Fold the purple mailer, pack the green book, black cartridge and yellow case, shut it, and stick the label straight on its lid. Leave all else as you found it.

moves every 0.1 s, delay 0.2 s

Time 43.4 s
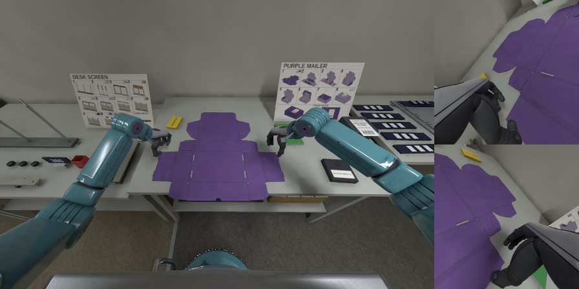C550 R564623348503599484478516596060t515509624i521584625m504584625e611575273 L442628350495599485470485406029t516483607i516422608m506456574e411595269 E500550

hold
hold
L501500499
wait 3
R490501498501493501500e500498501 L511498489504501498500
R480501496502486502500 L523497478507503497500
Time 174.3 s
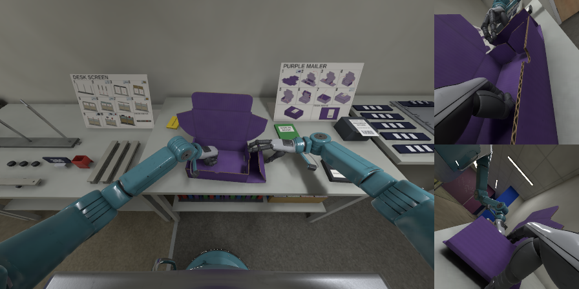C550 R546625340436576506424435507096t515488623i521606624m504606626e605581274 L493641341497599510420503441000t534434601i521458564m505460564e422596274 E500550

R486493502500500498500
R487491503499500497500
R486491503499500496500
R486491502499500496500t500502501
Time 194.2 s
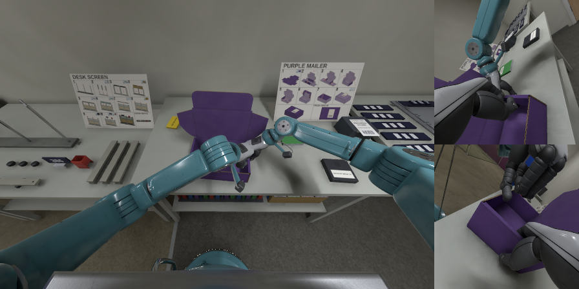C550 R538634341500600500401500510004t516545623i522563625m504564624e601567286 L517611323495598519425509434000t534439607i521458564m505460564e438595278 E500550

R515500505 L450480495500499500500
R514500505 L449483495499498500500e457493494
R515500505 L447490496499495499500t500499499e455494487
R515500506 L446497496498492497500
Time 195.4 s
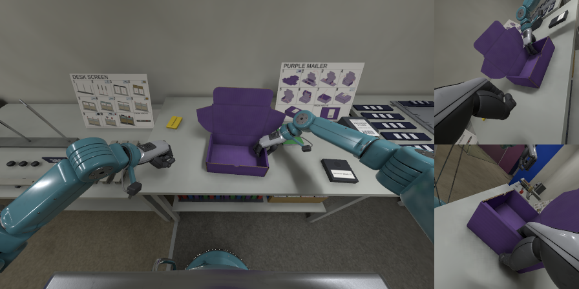C550 R556634348500600500401500510004t516545623i522563625m504564624e604566285 L452606317503599513449513415000t534436602i521458564m505460564e384584247 E500550

R509500503t503520491 L468504497499493497500
hold
hold
L500500500
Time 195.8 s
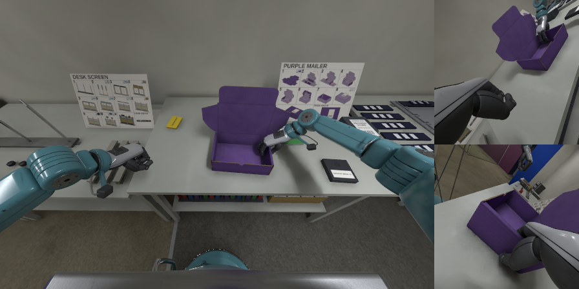C550 R560634349500600500401500510004t516545623i522563625m504564624e604566285 L439607316507599512459514410000t534436602i521458564m505460564e375574237 E500550

hold
R500499500
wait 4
Rt502510496i499491497m500495498
R501499500t500499500i500499500m500499500
Ri500501500m500501500
R500498500t500499500i500502500m500502500
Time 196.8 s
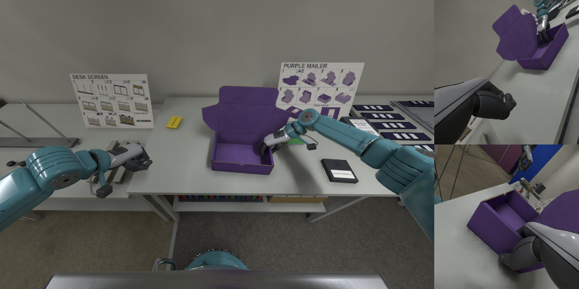C550 R560634349500600500401500510004t516545623i521564625m504564624e604566285 L439607316506599512459514410000t534436602i521458564m505460564e375574237 E500550

Rt500499500i500502500m500503500
R500498500t500498500i500503500m500503500
R500498500t500485500i500509500m500508500
R500495500t500479500i500513500m500512500
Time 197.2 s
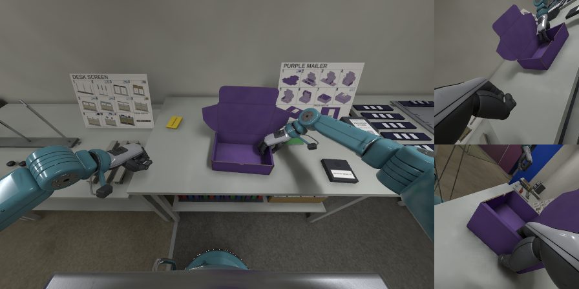C550 R560634349500600500401500510009t516542623i521566625m504567625e604566285 L439607316506599512459514410000t534436602i521458564m505460564e375574237 E500550

R500479500t500481500i500510500m500509500
R500461500t499488500i500504500m500504500e513479499
R502451498500502500500i500499500m500499500 L500500500
R505453495500505501500t500498501i500497501m500497501
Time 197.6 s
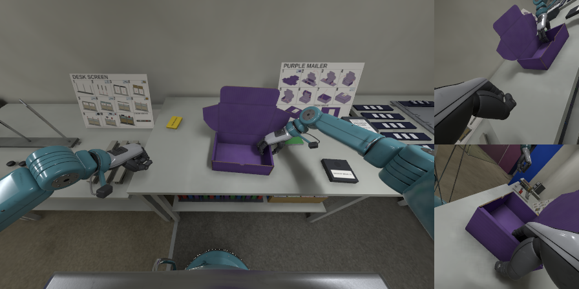C550 R560628349500600500401500510040t516523624i521578625m504578625e607561285 L439607316506599512459514410000t534436602i521458564m505460564e375574237 E500550

R509465491500510501500t500499501i500496501
R513477488501514502500i500497500m500498500
R515486486501517502500
R516490485501517503500
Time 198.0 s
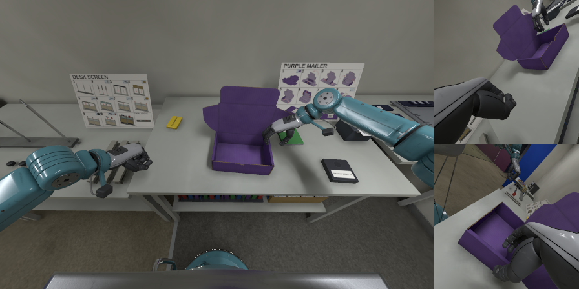C550 R563611346500600501402499520041t515520624i521575626m504575626e616554278 L439607316506599512459514410000t534436602i521458564m505460564e375574237 E500550

R515493485501517502500
R514493486501516502500
R509495491501510502500
R504498497501504501500
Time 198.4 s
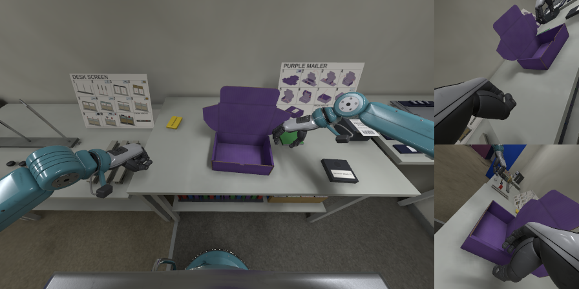C550 R569606340497600503410496543040t515519625i521574625m504574625e626551267 L439607316506599512459514410000t534436602i521458564m505460564e375574237 E500550

hold
hold
hold
hold
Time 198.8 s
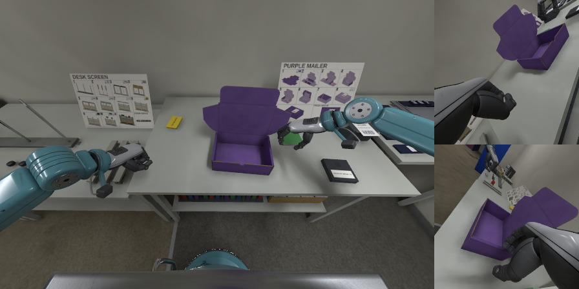C550 R571606339496600504413494549040t515519625i521574625m504574625e627551265 L439607316506599512459514410000t534436602i521458564m505460564e375574237 E500550

R495494479
R491488459
R489484447
R489484447
R489485448
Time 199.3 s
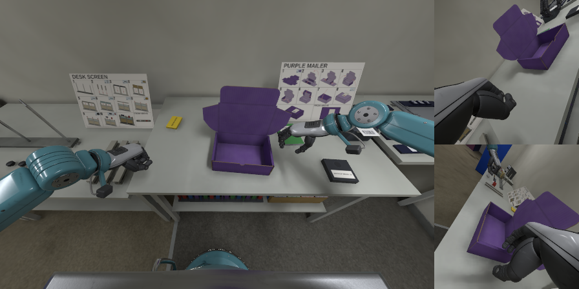C550 R568602328496600505413494549040t515520625i521574625m504574625e632547255 L439607316506599512459514410000t534436602i521458564m505460564e375574237 E500550

R490486452
R493491469
R497497488
hold
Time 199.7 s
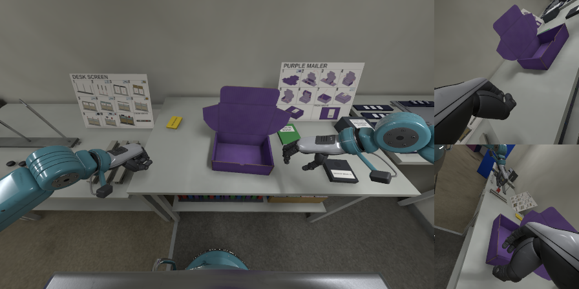C550 R564596308496600505413494549040t515520625i521574625m504574625e636542243 L439607316506599512459514410000t534436602i521458564m505460564e375574237 E500550

hold
hold
B502497503
B508488513
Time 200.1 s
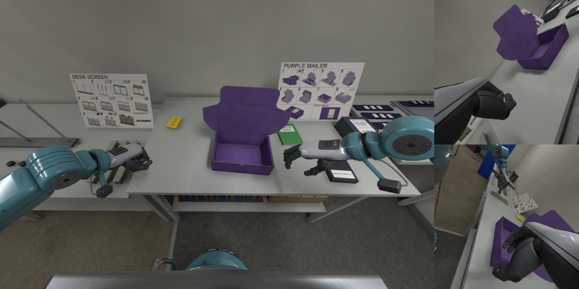C550 R564596307496600504413494549040t515520625i521574625m504574625e636542243 L439607316506599512459514410000t534436602i521458564m505460564e375574237 E500550

B518476527
B527465539
B532458547
B534455550
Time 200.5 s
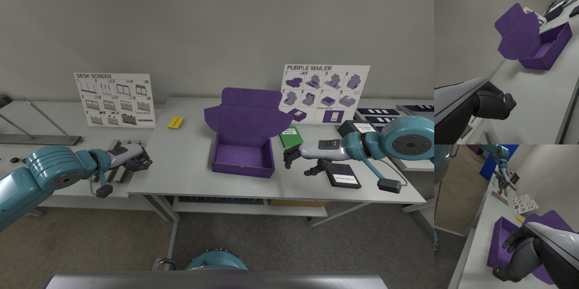C550 R564596307496600505413494549040t515520625i521574625m504574625e638542247 L439607316507599513459514410000t534436602i521458564m505460564e377574237 E500550

B532457548
B528463541
B521472531
B512484518
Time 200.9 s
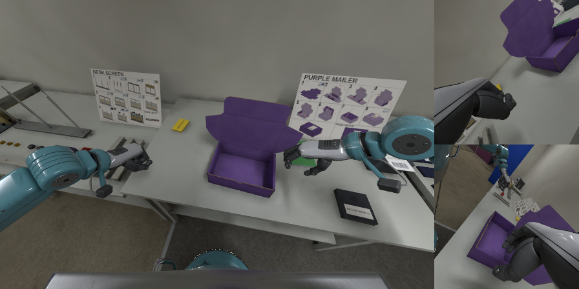C550 R563596307496600504413494549040t515520625i521574625m504574625e637542246 L439607316506599512459514410000t534436602i521458564m505460564e376574236 E500550

hold
hold
R499499499
hold
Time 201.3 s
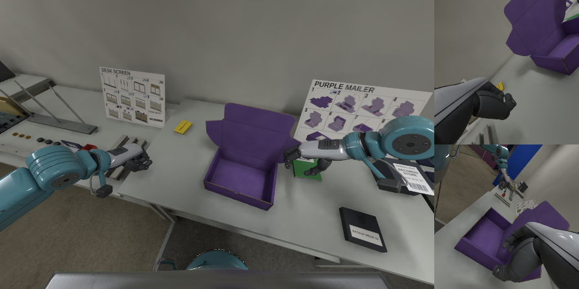C550 R564596307496600504413494549040t515520625i521574625m504574625e635542242 L439607316506599512459514410000t534436602i521458564m505460564e375574237 E500550

hold
hold
hold
E493500
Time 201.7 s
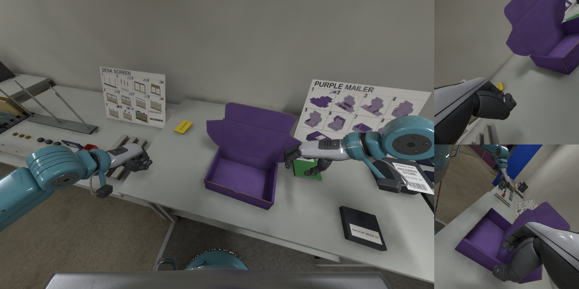C550 R564596307496600504413494549040t515520625i521574625m504574625e636542243 L439607316506599512459514410000t534436602i521458564m505460564e375574237 E500550

E470500
E439500
E413500
E404500
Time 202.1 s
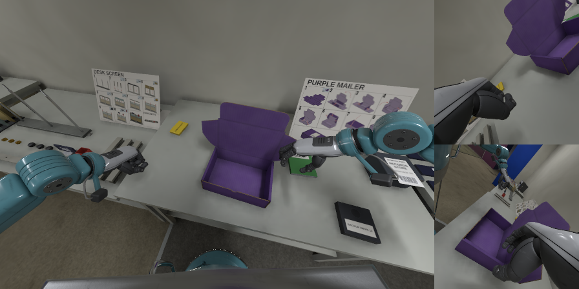C550 R555596313495600504408494539040t515520625i521574625m504574625e634542257 L430607309505599513468514406000t534436602i521458564m505460564e375574223 E494550

E416500
E445500
hold
hold
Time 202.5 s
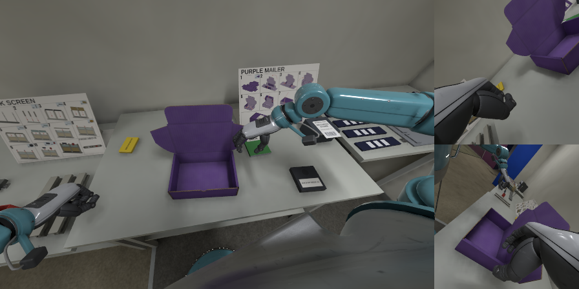C550 R522596327494600502400494504040t515520625i521574625m504574625e616542302 L407607278500599514504514401000t534436602i521458564m505460564e386574179 E473550

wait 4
Ri500501500
Rt500493501i500509500m500504500
Rt498476500i500528497m500517500
Rt499461494i500541490m500536494
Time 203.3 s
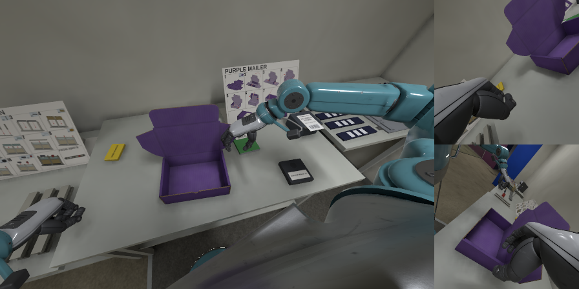C550 R519596327494600502400494500040t515519625i521574625m504574625e613542306 L405607275500599514507514401000t534436602i521458564m505460564e388574175 E471550

Rt500453483i500545482m500544488
Rt501467484m500538485
Rt500481487i500516490
Rt501493493m500511492
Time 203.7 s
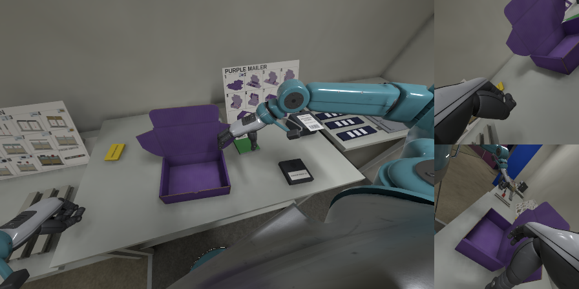C550 R519596327494600502400494500096t514476617i522620614m504614618e613542306 L405607275500599514507514401000t534436602i521458564m505460564e388574175 E471550

Rt501497496
R500497499t501502502i500498502m500497503
R502479493t500505505i500492507m500493507
R505459487t500504504i500495504m500491508
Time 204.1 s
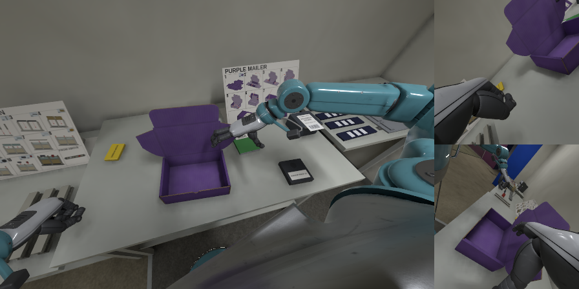C550 R519596327494600502400494500096t515465607i522629607m504630608e613542306 L405607275500599514507514401000t534436602i521458564m505460564e388574175 E471550

R507449486t500504503i500495504m500495504
R508450492500498500500t500503502i500496503m500497502
R513463513499495500500
R517477534499491499500t500503501m500499501
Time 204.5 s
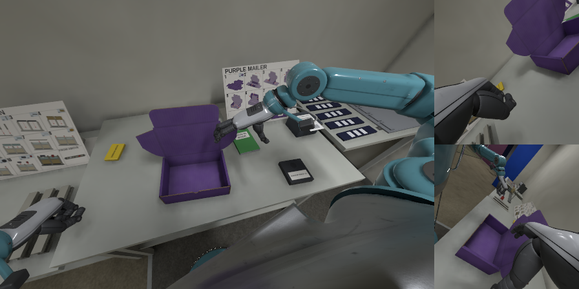C550 R521580323494600502400494500096t515469612i522623613m504621616e616538303 L405607275500599514507514401000t534436602i521458564m505460564e388574175 E471550

R519490547499490499500t500503502
R519497551499489499500t500501501i500499500
R519500552499489499500t500505503i499494503m500497501
R518502552500490499500t499500500i500500501m500499500
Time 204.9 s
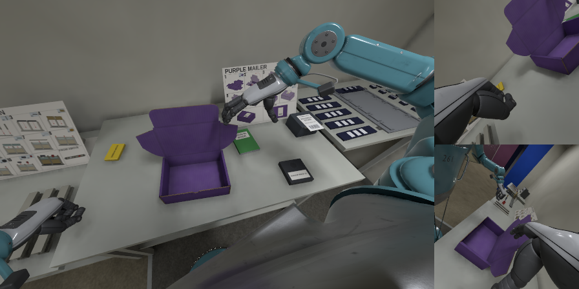C550 R528571337495600500401495488096t515473614i521620615m504620617e612538307 L405607275500599514507514401000t534436602i521458564m505460564e388574175 E471550

R517510550500491499500t500502501i500497502m500498501
R514520545500492499500t500499500i500503499m500501500e476507521
R508536533501495498500t500499500e482507515
R502548521501498498500
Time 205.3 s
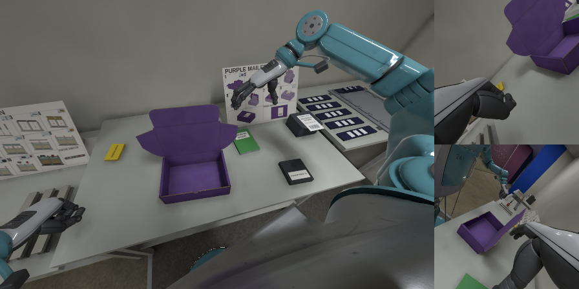C550 R535573357495600498404495474096t515475616i521617617m504619617e603542316 L405607275500599514507514401000t534436602i521458564m505460564e388574175 E471550

R499554513501499499500t500499499
R498555510
R497555509
R497555509
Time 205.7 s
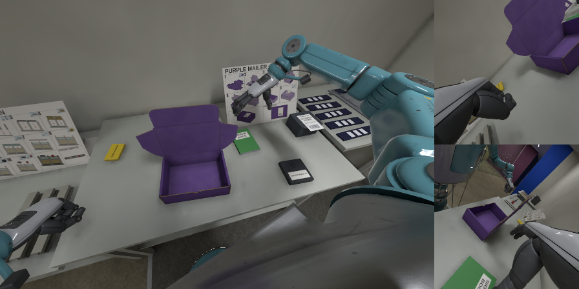C550 R536592366496600498405496470096t515474615i521619616m504619617e599548319 L405607275500599514507514401000t534436602i521458564m505460564e388574175 E471550

R497554509
R497551508
R498532505
R500512502
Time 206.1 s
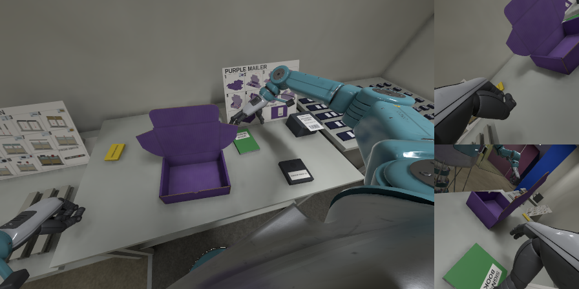C550 R535615370496600498405496470096t515474615i521620616m504619617e592557321 L405607275500599514507514401000t534436602i521458564m505460564e388574175 E471550

hold
hold
hold
R503512501e497501501
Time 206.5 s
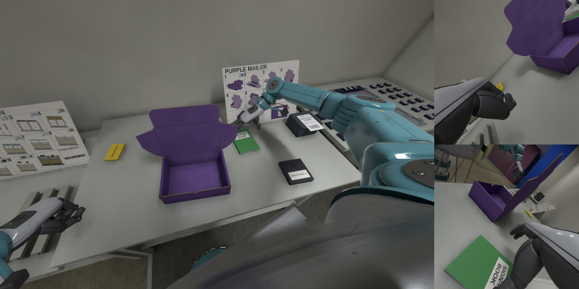C550 R535621371496600499405496470096t515474615i521620616m504619617e591558322 L405607275500599514507514401000t534436602i521458564m505460564e388574175 E471550

R507524502
R506532502
R503531501
R500524500
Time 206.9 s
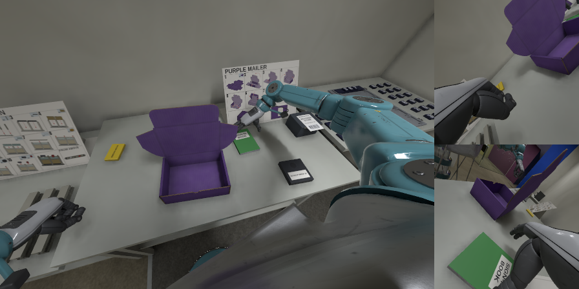C550 R537627371496600499405496470096t515474615i521620616m504619617e589561322 L405608275500599514507514401000t534436602i521458564m505460564e388574175 E471550

R500515500
R500508500
hold
hold
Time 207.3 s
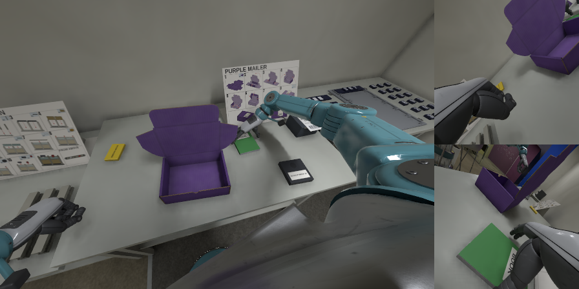C550 R537636371496600499405496470096t515474615i521620616m504619617e586564322 L405608275500599514507514401000t534436602i521458564m505460564e388574175 E471550

hold
Rt500504502i500493504m500495503
Rt500505503
Ri500493504m500495503
Ri500495503m500495503
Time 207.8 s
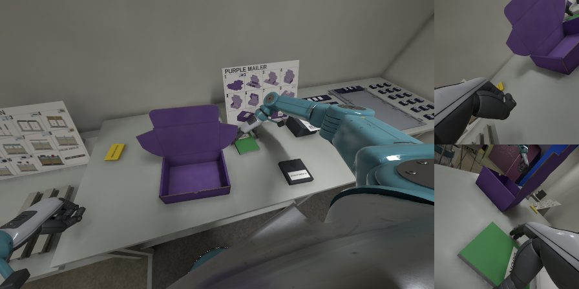C550 R537637371496600499405496470096t515477616i521615619m504616619e586564322 L405608275500599514507514401000t534436602i521458564m505460564e388574175 E471550

Ri500496503m500496503
Rt500502501i500495503m500496503
Rt500503502i500494503m500495503
Ri500498501m500495502
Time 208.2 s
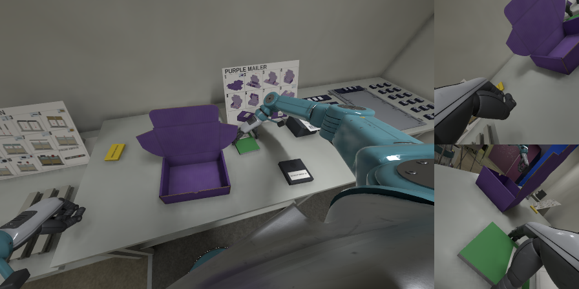C550 R537636371496600499405496470096t515480618i521610622m504611623e586564322 L405608275500599514507514401000t534436602i521458564m505460564e388574175 E471550

Rt500504502i500499500m500494501
Rt500505503m500495501
Rt500505503
Rt500504502m500494500
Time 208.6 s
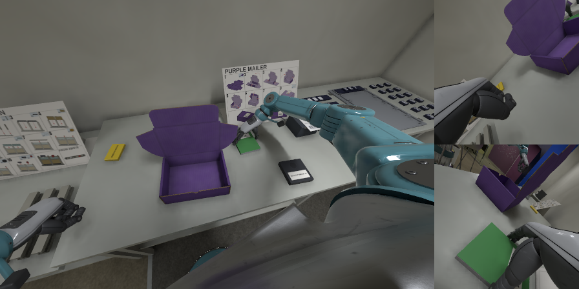C550 R537636371496600499405496470096t515484621i521606624m504605625e586564322 L405608275500599514507514401000t534436602i521458564m505460564e388574175 E471550

Rt500500499
Rt500509503i500495502m500498500
Rt500521505i500487503m500496501
R500500500t500534506i500481504m500492501
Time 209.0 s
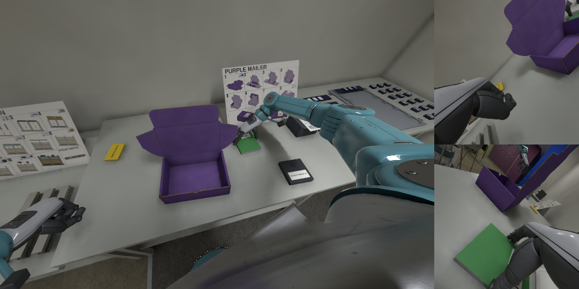C550 R537636371496600499405496470096t515484621i521604625m504602625e586564322 L405608275500599514507514401000t534436602i521458564m505460564e388574175 E471550

Rt501536505i500480504m500489501
Rt501535505i499478504m500488501
Rm500487501
hold
hold
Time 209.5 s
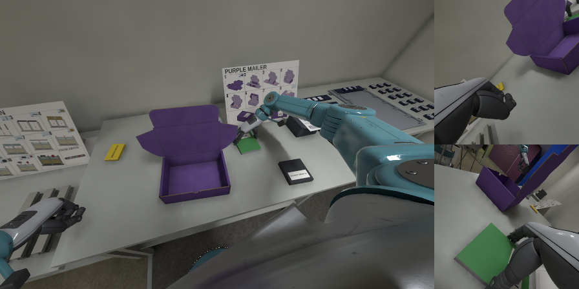C550 R537636371497600499405497470096t515487623i521603625m504603625e586564322 L405608275500599514507514401000t534436602i521458564m505460564e388574175 E471550

R499478500
R499454500
R500439500
R500440499e516473499
R500440500
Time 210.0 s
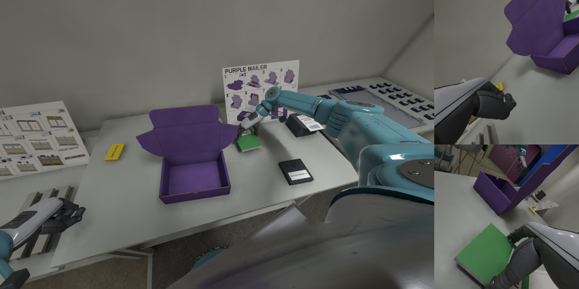C550 R537624371497600499405497470096t515487623i521603625m504603625e591558321 L405608275500599514507514401000t534436602i521458564m505460564e388574175 E471550

R500441500
R500441500
R500442500
R500441500
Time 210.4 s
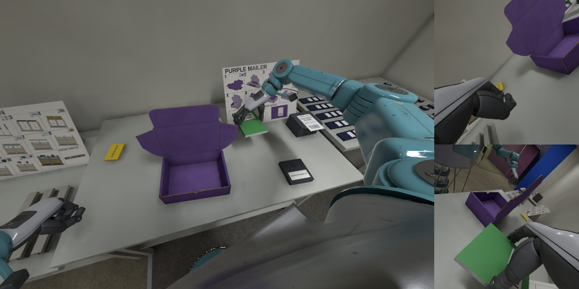C550 R537599371496600499405496470096t515487623i521603625m504603625e595548321 L405607275500599514507514401000t534436602i521458564m505460564e388574175 E471550

R500442500e496480505
R500442500e494479505
R499442500
R495445495500504500500
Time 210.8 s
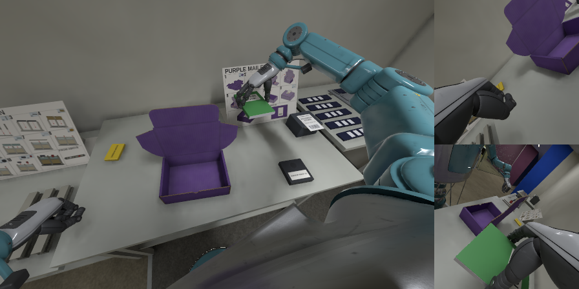C550 R537575371496600499405496470096t515487623i521603625m504603625e594541323 L405607275500599514507514401000t534436602i521458564m505460564e388574175 E471550

R490451490500509500500
R484467483500514500500
R480484478500517500500
R477496476499519500500
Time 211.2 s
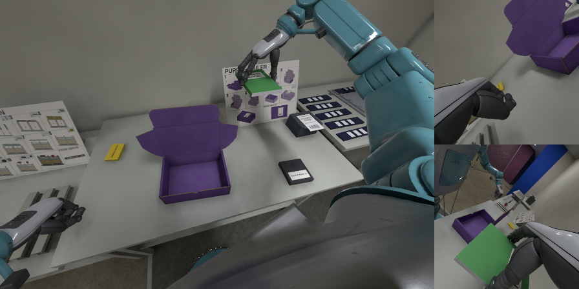C550 R534554369496600500402496479096t515487623i521603625m504603625e594535323 L405608275500599514507514401000t534436602i521458564m505460564e388574175 E471550

R477499475499520501500
R477500475500521501500
R477500475500521501500
R477500475500520500500e505495496
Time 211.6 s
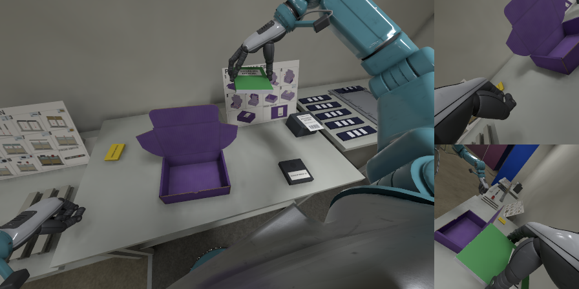C550 R525552359496600500400496506096t515487623i521603625m504603625e600535319 L405607275500599514507514401000t534436602i521458564m505460564e388574175 E471550

R477499475499520500500e503495498
R477499476499520501500e497495502
R477500476500520501500e491496506
R477500475500520500500e487493509
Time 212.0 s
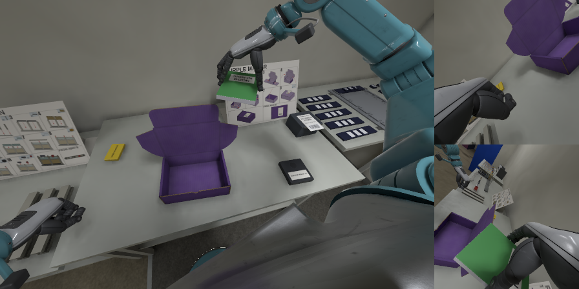C550 R516552348497600502406496535096t515487623i521603625m504603625e601533318 L405607275500599514507514401000t534436602i521458564m505460564e388574175 E471550

R477499475499520500500
R477499476499520501500
R477500476500520501500
R477500475500521500500t501533505
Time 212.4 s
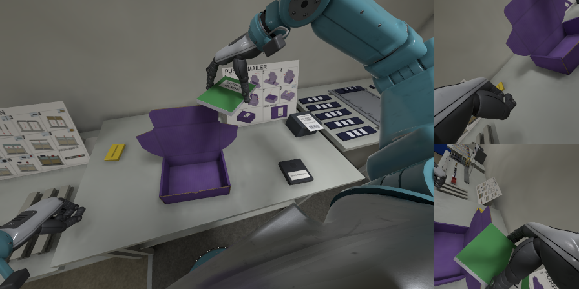C550 R506552338497600502420496559096t515487623i521603625m504603625e594530323 L405608275499599514507514401000t534436602i521458564m505460564e388574175 E471550

R476499475500521500500
R476499475499520500500
R477500475499520500500e450479511
R477500475500520500500e450471504
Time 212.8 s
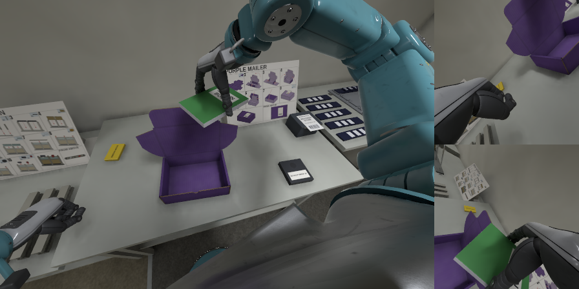C550 R496552328498600503440496580096t515487623i521603625m504603625e577525330 L405608275499599514507514401000t534436602i521458564m505460564e388574175 E471550

R476500475500520500500e451463497
R476503476500520500500e452461491
R478511477500520500500e454464487
R484529482500515501500e463475487
